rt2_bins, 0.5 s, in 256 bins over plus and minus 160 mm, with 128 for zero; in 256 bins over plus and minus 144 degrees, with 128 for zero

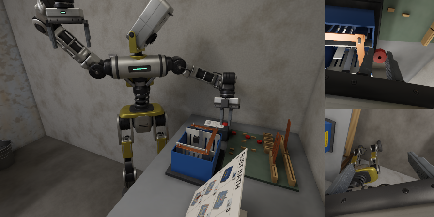R 313 -255 564, 0 0 -100, 0 -100 0, 110. L 383 380 199, 31 -10 -95, 65 75 13, 24. Base. Camera 1074 -31 601, -91 14 -39, 16 99 -2

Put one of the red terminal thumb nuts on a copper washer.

0 128 128 128 128 128 128 0 90 74 150 129 137 158 254 128 128 128
